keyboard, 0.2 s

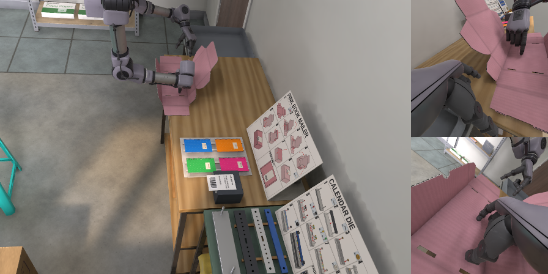R 26 1222 1474, 0 100 -1, -15 1 99, 45, tips 15 5 124, 24 87 126, 5 43 74, -11 40 66, -27 38 60. L 39 1192 1765, -20 92 -33, -78 5 63, 72, tips 15 12 123, 26 -105 124, 5 -43 74, -11 -40 66, -27 -38 60. Base. Camera 2039, 10 73 67, 99 -14 0

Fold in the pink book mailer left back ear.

R> z2 L> d4 f11 s19 k2 q2 j2
